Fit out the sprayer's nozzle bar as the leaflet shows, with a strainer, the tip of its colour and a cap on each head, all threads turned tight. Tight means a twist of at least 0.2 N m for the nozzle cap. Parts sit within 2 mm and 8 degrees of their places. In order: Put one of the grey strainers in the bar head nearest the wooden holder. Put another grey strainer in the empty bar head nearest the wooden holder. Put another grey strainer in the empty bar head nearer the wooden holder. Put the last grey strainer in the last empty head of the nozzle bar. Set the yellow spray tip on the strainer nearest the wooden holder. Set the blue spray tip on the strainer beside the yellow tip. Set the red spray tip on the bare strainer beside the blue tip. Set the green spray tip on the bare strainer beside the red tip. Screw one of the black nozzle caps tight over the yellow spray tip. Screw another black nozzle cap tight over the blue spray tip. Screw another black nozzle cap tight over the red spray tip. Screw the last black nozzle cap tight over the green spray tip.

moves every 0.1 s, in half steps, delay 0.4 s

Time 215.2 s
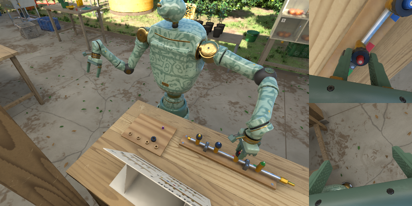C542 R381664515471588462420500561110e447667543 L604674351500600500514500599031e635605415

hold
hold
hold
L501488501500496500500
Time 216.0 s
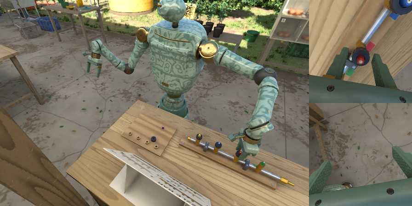C542 R381664515471588462420500561110e447667543 L604674351500600500515500599043e635605415

L410478531500464500500
L401492534500462500500
L398498537501462501500
L398500537501464501500
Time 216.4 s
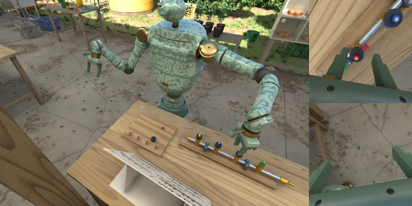C542 R381664515471588462420500561110e447667543 L598664353500600500498500600043e636604415

L397498536501464501500
L398498534500464500500
L398500534500462500500
L398500537501462501500
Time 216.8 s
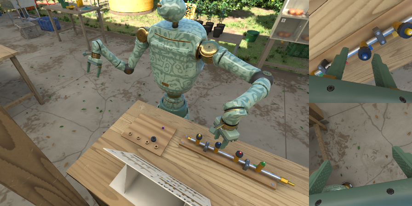C542 R381664515471588462420500561110e447667543 L577662361500600500471500596043e630607411

L398498537501464501500
L400498536500464500500
L398500534500462500500
L400508536500462503500
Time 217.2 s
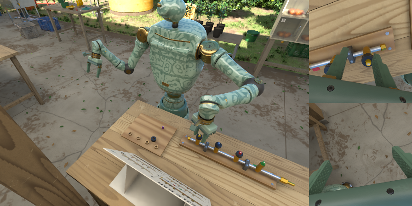C542 R381664515471588462420500561110e447667543 L552662369500600500444500583043e615614402

L403520536500464503500
L407536534500464500500
L411550530500464500500
L419560527500464503500
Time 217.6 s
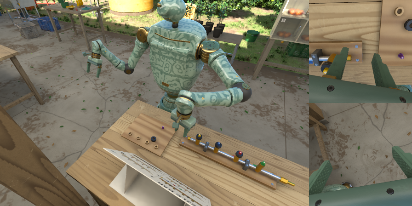C542 R381664515471588462420500561110e447667543 L530663376500600500423500564043e598616397

L429566526500464503500
L445560521499468501500
L459546516499474501500
L477526509500484503500
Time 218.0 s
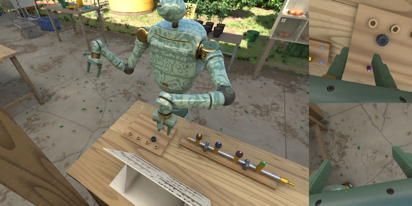C542 R381664515471588462420500561110e447667543 L512672382501600500410500545043e584619396

L493512504
hold
L500498500500500500500
hold
